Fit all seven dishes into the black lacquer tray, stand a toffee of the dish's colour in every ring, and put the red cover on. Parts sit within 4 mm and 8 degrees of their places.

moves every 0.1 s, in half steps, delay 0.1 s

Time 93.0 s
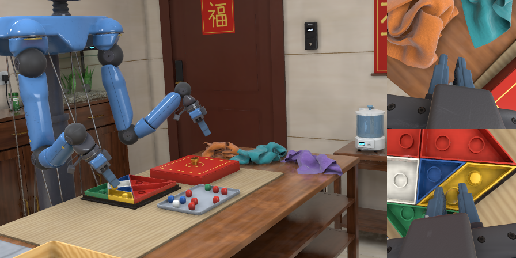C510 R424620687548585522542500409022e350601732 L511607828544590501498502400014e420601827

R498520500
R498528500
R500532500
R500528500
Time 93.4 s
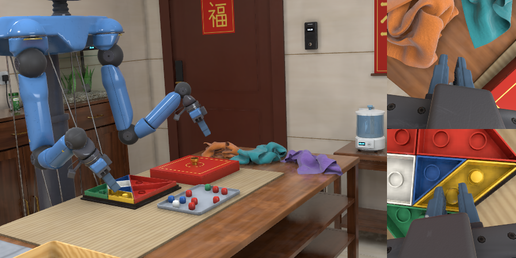C510 R424625687548585522543500409022e349601733 L511607828544590501498502400014e420601827

R500518500500500500510
R498508500500500500508
hold
R500500500
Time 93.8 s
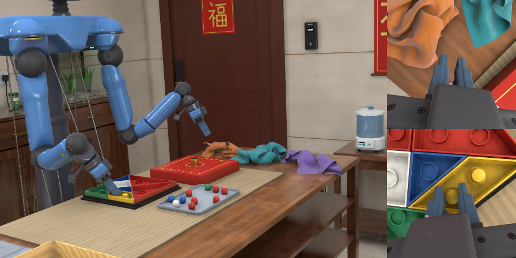C510 R424628687548585522543500410023e349601734 L511607828544590501498502400014e420601827

hold
hold
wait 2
R500486500
R502472500
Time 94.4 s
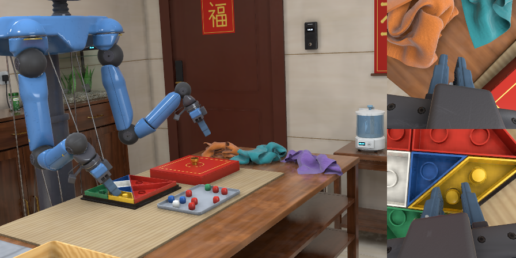C510 R424628687548585522543500410030e349601734 L511607828544590501498502400014e420601827

R508460500
R518454500500502502500
R540468499498512510500
R562488497496526516504
